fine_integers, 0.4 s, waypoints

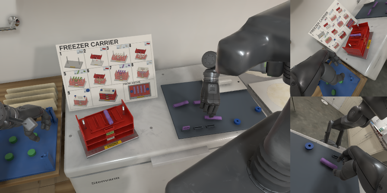R 363 -351 52, 0 0 -100, -80 61 0, 14, tips 15 26 124, 15 67 125, 7 44 74, -10 41 66, -21 39 60. L 514 281 193, 0 0 -100, -68 73 0, 31, tips 15 -24 124, 23 -70 125, 6 -70 125, -10 -40 66, -21 -39 60. Base. Camera -43 246 782, 61 -39 -69, -54 -84 0
36322,-35110,5223,13940,-28140,-40,1429,1484,2627,12443,1514,6742,12534,659,4370,7394,-961,4052,6571,-2136,3916,5975,51450,28106,19273,-11549,29208,-70,3116,1525,-2386,12404,2323,-6968,12485,598,-7036,12485,-958,-4045,6634,-2118,-3942,6007,0,0,0

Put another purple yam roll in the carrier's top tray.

36126,-35259,2401,14172,-28011,-45,1402,1453,2570,12442,1505,6713,12529,651,4344,7400,-970,4027,6484,-2135,3855,5917,51438,28115,19281,-11548,29207,-72,3147,1537,-2353,12410,2321,-6987,12489,596,-7049,12486,-960,-4042,6552,-2101,-3943,6019,-8,19,2
